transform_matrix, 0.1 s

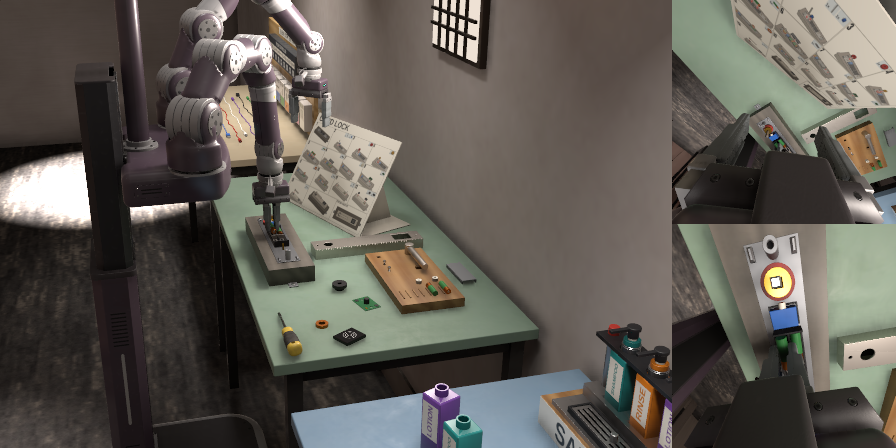R 277 93 78, 0 0 -100, 100 0 0, 13. L 433 289 314, -1 -1 -100, 73 -68 0, 94. Base. Camera -87 -1997 938, 23 90 -38, 97 -25 0
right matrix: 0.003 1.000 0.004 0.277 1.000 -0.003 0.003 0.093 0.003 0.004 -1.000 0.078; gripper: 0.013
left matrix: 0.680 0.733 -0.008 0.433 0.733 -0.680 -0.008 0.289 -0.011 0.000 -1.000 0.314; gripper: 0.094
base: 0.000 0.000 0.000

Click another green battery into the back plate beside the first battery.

right matrix: -0.006 1.000 0.003 0.278 1.000 0.006 0.003 0.093 0.003 0.003 -1.000 0.078; gripper: 0.023
left matrix: 0.680 0.733 -0.008 0.433 0.733 -0.680 -0.009 0.289 -0.012 0.000 -1.000 0.314
